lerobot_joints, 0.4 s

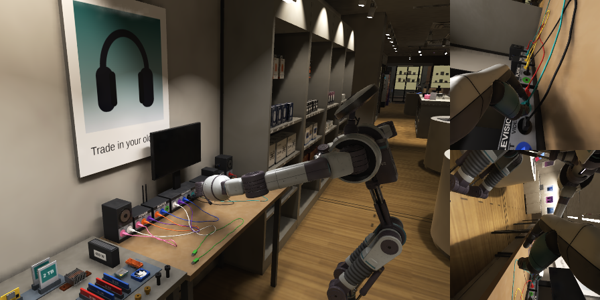R joints 98 104 -101 129 149 -47 -151, 416 -342 138, 61 44 -66, -50 86 11, 16, tips 21 33 153, 23 84 155, 9 54 92. L joints 95 36 -94 58 -9 25 37, 999 174 58, 75 -18 -63, -2 95 -31, 2, tips 16 -41 153, 25 -72 156, 9 -56 79. Torso joints 486. Base. Camera -138 1760 835, 49 -84 -24, -86 -50 1
{"right_j1.pos": 97.8, "right_j2.pos": 104.3, "right_j3.pos": -101.0, "right_j4.pos": 128.6, "right_j5.pos": 148.7, "right_j6.pos": -47.0, "right_j7.pos": -151.1, "right_grip.pos": 13, "right_thumb_x.pos": 21.0, "right_thumb_y.pos": 32.6, "right_thumb_z.pos": 153.1, "right_index_x.pos": 23.2, "right_index_y.pos": 83.6, "right_index_z.pos": 154.5, "right_middle_x.pos": 8.8, "right_middle_y.pos": 54.2, "right_middle_z.pos": 92.4, "left_j1.pos": 95.2, "left_j2.pos": 35.9, "left_j3.pos": -93.6, "left_j4.pos": 58.2, "left_j5.pos": -9.0, "left_j6.pos": 24.6, "left_j7.pos": 36.9, "left_grip.pos": 2, "left_thumb_x.pos": 15.9, "left_thumb_y.pos": -41.2, "left_thumb_z.pos": 153.2, "left_index_x.pos": 24.6, "left_index_y.pos": -72.5, "left_index_z.pos": 156.3, "left_middle_x.pos": 8.9, "left_middle_y.pos": -55.6, "left_middle_z.pos": 78.5, "t1.pos": 486.5, "forward.pos": 0.0, "left.pos": 0.0, "turn_left.pos": 0.0}

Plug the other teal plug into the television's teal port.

{"right_j1.pos": 97.8, "right_j2.pos": 104.3, "right_j3.pos": -101.0, "right_j4.pos": 128.7, "right_j5.pos": 148.7, "right_j6.pos": -47.0, "right_j7.pos": -151.1, "right_grip.pos": 14, "right_thumb_x.pos": 21.3, "right_thumb_y.pos": 32.3, "right_thumb_z.pos": 153.1, "right_index_x.pos": 23.2, "right_index_y.pos": 83.6, "right_index_z.pos": 154.5, "right_middle_x.pos": 8.8, "right_middle_y.pos": 54.2, "right_middle_z.pos": 92.6, "left_j1.pos": 95.1, "left_j2.pos": 35.5, "left_j3.pos": -93.4, "left_j4.pos": 57.3, "left_j5.pos": -9.0, "left_j6.pos": 25.1, "left_j7.pos": 36.8, "left_grip.pos": 4, "left_thumb_x.pos": 16.6, "left_thumb_y.pos": -37.6, "left_thumb_z.pos": 153.0, "left_index_x.pos": 24.9, "left_index_y.pos": -75.8, "left_index_z.pos": 155.7, "left_middle_x.pos": 8.9, "left_middle_y.pos": -55.4, "left_middle_z.pos": 78.8, "t1.pos": 486.5, "forward.pos": 0.2, "left.pos": 0.0, "turn_left.pos": 0.0}
